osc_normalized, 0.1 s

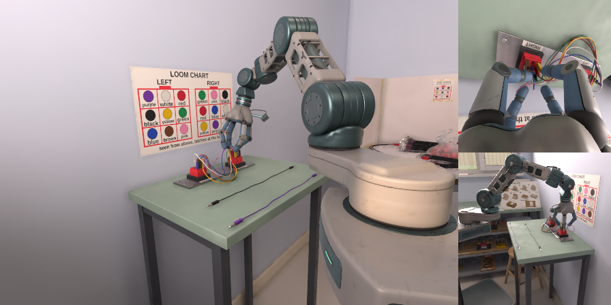R 437 -483 937, 25 16 -96, 78 56 29, 32, tips 0 -19 152, 32 0 157, 0 31 158, -32 0 157. Base. Camera 239 434 1120, 22 -95 -22, -98 -22 -4

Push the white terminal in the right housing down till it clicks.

[0.000, 0.000, 0.000, 0.000, 0.000, 0.000, 0.24, 0.000, -0.020, 0.001, 0.000, 0.000, 0.000, 0.000, 0.000, 0.000, 0.000, 0.000, 0.000, 0.000, 0.000, 0.000]
